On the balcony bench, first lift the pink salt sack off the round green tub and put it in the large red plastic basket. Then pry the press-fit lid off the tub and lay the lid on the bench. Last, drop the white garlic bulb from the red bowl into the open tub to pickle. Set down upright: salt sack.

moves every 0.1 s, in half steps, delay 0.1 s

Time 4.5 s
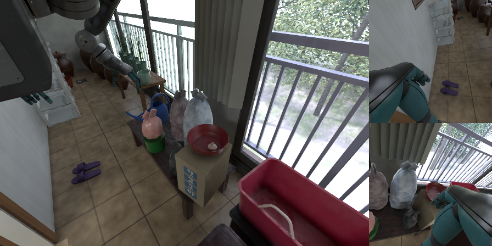C537 R428578430489599511599511502096t515488623i521606624m504606625r487607622e466462431 L339583411519597515590489458096t515512623i521394624m504394625r487393622e294543323

hold
B500500498
B502500493
B503500485
B505500476
B507500467
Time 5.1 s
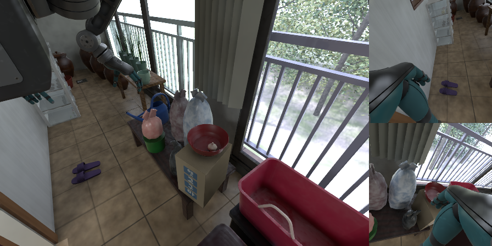C537 R430578430489599511599511501096t515488623i521606624m504606625r487607622e468461430 L341583413519597515589489456096t515512623i521394624m504394625r487393622e294543325

B509500460
B510501453
B511501446
B512502439
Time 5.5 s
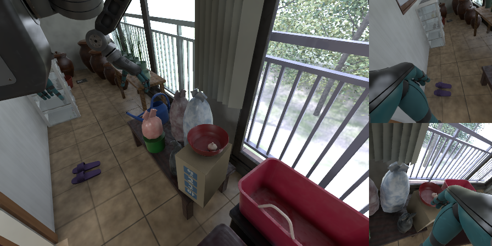C537 R441578429491599512599511490096t515488623i521606624m504606625r487607622e478462425 L349582421521597513584489447096t515512623i521394624m504394625r487393622e294543339

B513502433
B514503428
B515504423
B515505419
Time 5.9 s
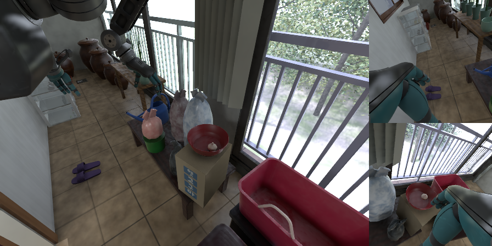C537 R457578423493599514596511472096t515488623i521606624m504606625r487607622e493462412 L366583432523597509573489433096t515512623i521394624m504394625r487393622e297543361

B515505416
B515506413
B514508411
B513509409
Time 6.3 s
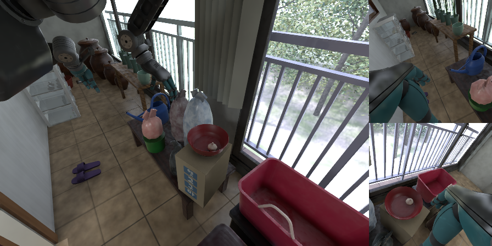C537 R475578411496599515587511451096t515488623i521606624m504606625r487607622e508462392 L389583441524597503556489418096t515512623i521394624m504394625r487393622e305543388

B512508409
B511508409
B510509410
B509509412
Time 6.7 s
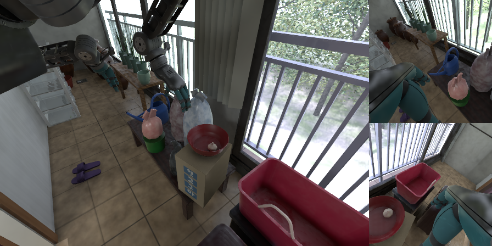C537 R491578392500599516572511431096t515488623i521606624m504606625r487607622e517462365 L414582442524597497533489406096t515512623i521394624m504394625r487393622e320543412

B507508415
B505507418
B504507422
B504506426
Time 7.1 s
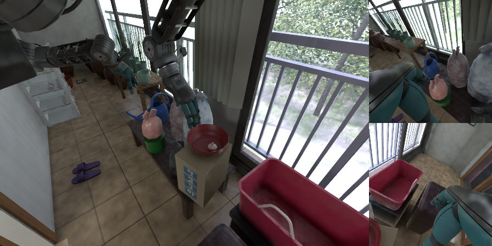C537 R499578369504599515553511416096t515488623i521606624m504606625r487607622e519461337 L437583436523597492510489401096t515512623i521394624m504394625r487393622e339543429

B503505431
B502504437
B501504444
B501503451
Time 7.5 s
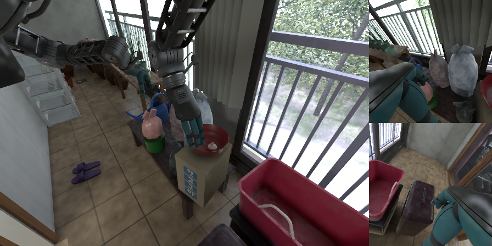C537 R503578348507599514536511407096t515488623i521606624m504606625r487607622e516462312 L454583425521597487491489401096t515512623i521394624m504394625r487393622e357543438

B501502458
B501502466
B500502473
B500501481
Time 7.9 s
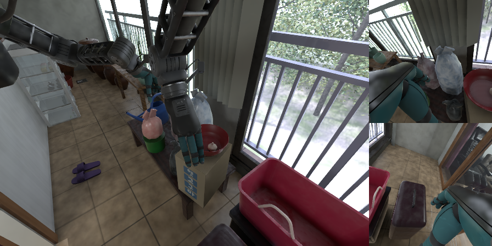C537 R503578334508599513524511404096t515488623i521606624m504606625r487607622e511461297 L464583417519597485479489403096t515512623i521394624m504394625r487393622e369543441

B500500490
hold
hold
hold
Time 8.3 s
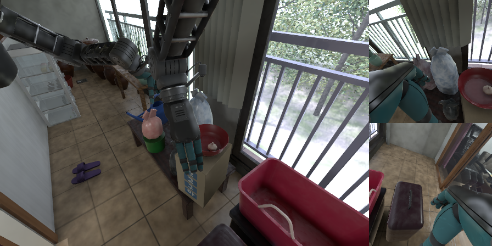C537 R502578330509599513521511403096t515488623i521606624m504606625r487607622e509462293 L467583414519597484475489404096t515512623i521394624m504394625r487393622e372543442

hold
hold
B501504500
B503515500
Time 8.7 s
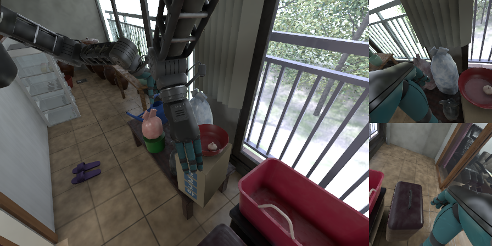C537 R502578330509599513521511403096t515488623i521606624m504606625r487607622e510462293 L467583414519597484475489404096t515512623i521394624m504394625r487393622e372543442

B505528500
B506533500
B505525500
hold
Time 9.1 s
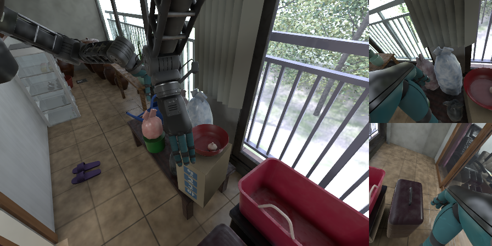C537 R497578337509599513521511403096t515488623i521606624m504606625r487607622e504462300 L461583421518597484476489404096t515512623i521394624m504394625r487393622e367543449

hold
hold
hold
hold
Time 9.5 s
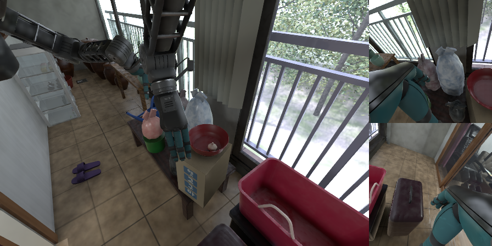C537 R495578339509599513521510403096t515488623i521606624m504606625r487607622e503462302 L460583423519597484475489404096t515512623i521394624m504394625r487393622e365543451

hold
L490500509497496492500
L480502518493490484500
L467504528490484477500
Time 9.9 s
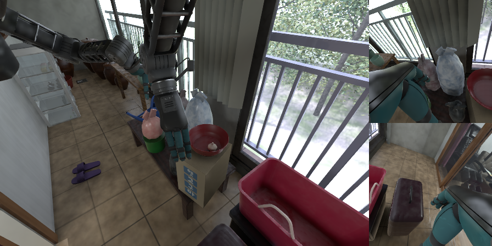C537 R496578339509599513521511403096t515488623i521606624m504606625r487607622e503462302 L460582424520597484476489404096t515512623i521394624m504394625r487393622e364543451

L466504531488482471500
L462504534488482467500
L460504535488480467500e410504513
L460504533488480467500
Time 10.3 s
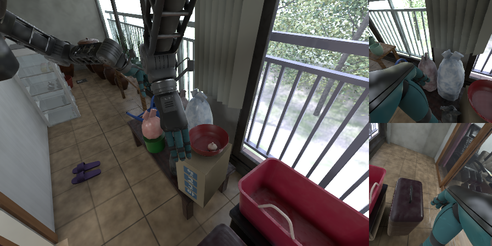C537 R495578339509599513521511403096t515488623i521606624m504606625r487607622e503462302 L454583430540590480485485402096t515512623i521394624m504394625r487393622e348546454

L460504535490480468500
L457506536490480468500
L456506538491478468500
L455506540492478466500
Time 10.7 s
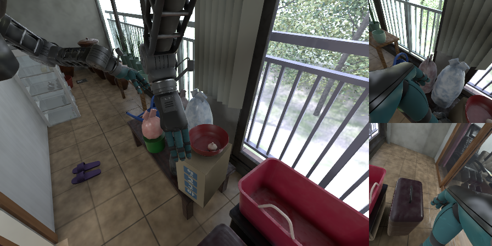C537 R495578339509599513521511403096t515488623i521606624m504606625r487607622e503462302 L446583437562576481494480402096t515512623i521394624m504394625r487393622e331546455

L454506539494478467500e421486493
L450506542498478467500e423482492
L451506545500478468500e425492478
L448508548501476466500e422504459
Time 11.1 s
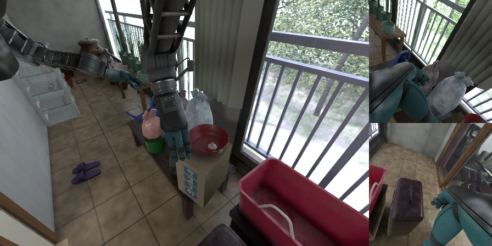C537 R495578339509599513521511403096t515488623i521606624m504606625r487607622e503461302 L437584445579560489504477403096t515512623i521394624m504394625r487393622e314543454

L443508550503476467500e421508446
L439506555506480470500e424504443
L437506558511484474500e427506435
L437506563514488476500e430516413
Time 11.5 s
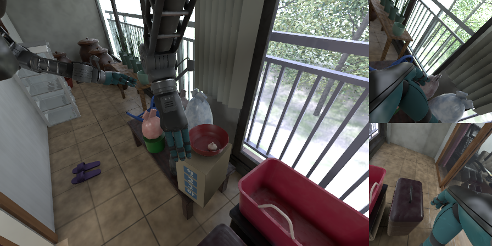C537 R495578339509599513521511403096t515488623i521606624m504606625r487607622e503461302 L427584456591541502513477404096t515512623i521394624m504394625r487393622e299544444

L435506564517492479500e435528380
L429506568518496483500e446532363
L424506575518500492500e460522377
L426504575519506497500e475512403
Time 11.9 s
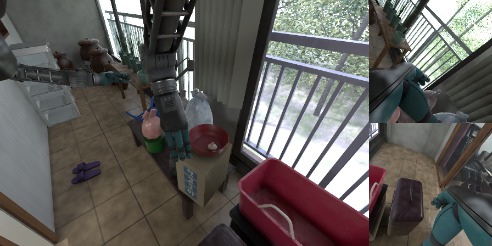C537 R495578339509599513521511403096t515488623i521606624m504606625r487607622e503462302 L414585469596527510515485402096t515512623i521394624m504394625r487393622e286548424

L435502568516510502500e485506431
L445504555514510503500e495508448
L456500545511508505500e502510464
L469500533507506503500e504508476
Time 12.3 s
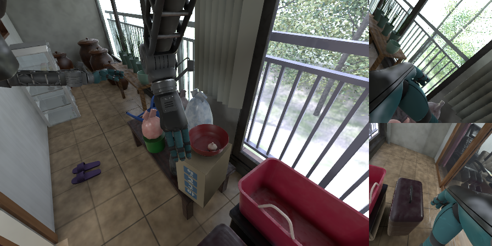C537 R495578339509599513521511403096t515488623i521606624m504606625r487607622e503461302 L400586482596526507509496400096t515512623i521394624m504394625r487393622e282549409

L484498517504504502500
L495498507
hold
hold
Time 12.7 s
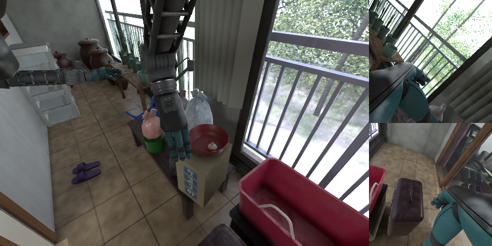C537 R495578339509599513521511403096t515488623i521606624m504606625r487607622e503461302 L396585486596528505505500400096t515512623i521394624m504394625r487393622e283550406

hold
hold
R504498500501502498500
R512496498503508497500
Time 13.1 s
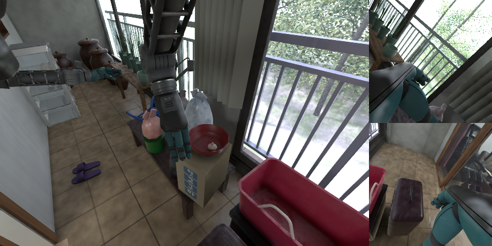C537 R495578339509599513521511403096t515488623i521606624m504606625r487607622e503461302 L396586486596528505505500400096t515512623i521394624m504394625r487393622e283550406

R519496497505512493500
R524494495508516492500
R531492493508520490500
R536490491511526489500
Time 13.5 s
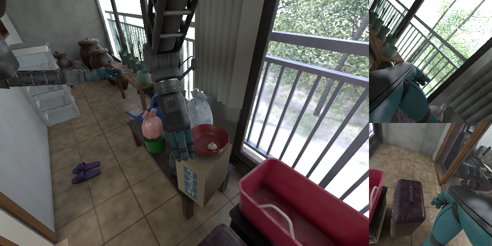C537 R499577339513598515514513402096t515488623i521606624m504606625r487607622e502461299 L396586486596528505506500400096t515512623i521394624m504394625r487393622e283550406

R542488492513530488500
R546488489516534487500
R547490485517538485500
R548492483519542484500
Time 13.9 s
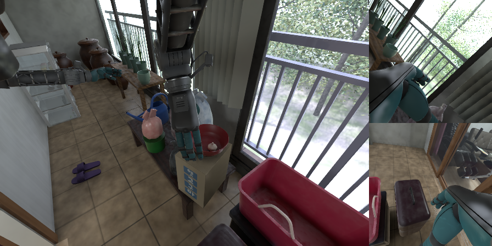C537 R507575337524595520496521402096t515488623i521606624m504606625r487607622e501462290 L396585486596528505505500400096t515512623i521394624m504394625r487393622e283550406

R549492481521546485500
R549494481521548485500e483530437
R544500481522550488500e482540434
R539506484524552488500e481548440
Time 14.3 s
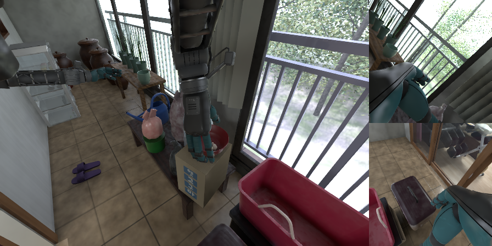C537 R518573333541589523470536412096t515488623i521606624m504606625r487607622e497466278 L396586486596528505505500400096t515512623i521394624m504394625r487393622e283550406

R537510489528554490500e480556444
R532516496529556492500e480564449
R524522505530556495500e480576453
R518528514529556497500e484584465
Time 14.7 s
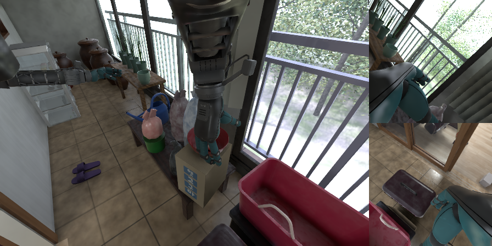C537 R526574331555581520444553437096t515488623i521606624m504606625r487607622e493477266 L396586486596528505505500400096t515512623i521394624m504394625r487393622e282550406

R512534529530554501500e488590476
R506538544531552504500e489592489
R499540560532550507500e494594504
R491538579531548508500e499594519
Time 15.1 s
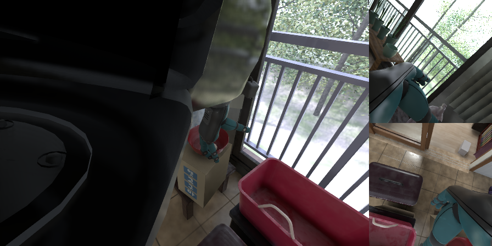C537 R529581335561578514426562475096t515488623i521606624m504606625r487607622e491495261 L396586486596528505506500400096t515512623i521394624m504394625r487393622e283550406

R486534598530544512500e504594536
R479528615529540514500e507590551
R473520629528536516500e510584565
R463512643528532516500e513576579
